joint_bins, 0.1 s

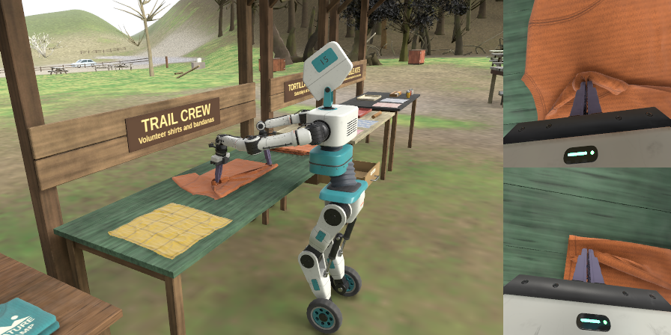R joints 82 23 -95 49 96 -91 27, 552 -228 835, -24 1 -97, 2 100 0, 3. L joints 76 23 -80 51 72 -76 26, 661 229 842, 19 0 -98, -2 -100 -1, 4. Torso joints 363. Base. Camera -664 2060 1654, 48 -82 -31, -86 -50 -2

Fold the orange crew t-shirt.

128 126 128 125 128 127 126 2 128 128 128 127 128 128 128 0 128 128 128 128
